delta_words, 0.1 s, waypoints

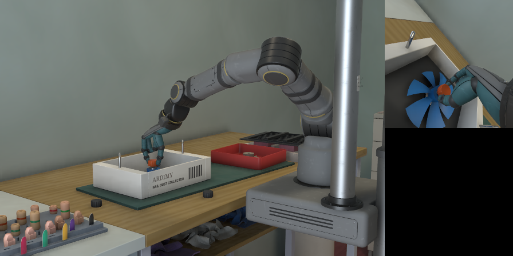R -110 313 1424, 0 100 -1, -78 0 62, 13, tips 13 21 104, 13 56 105, 6 37 53. Base. Camera 385, 0 15 99, 100 1 0

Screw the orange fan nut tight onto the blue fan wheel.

R up 3 cw 28 close 13t502512497i502488497m500500500 B500500500
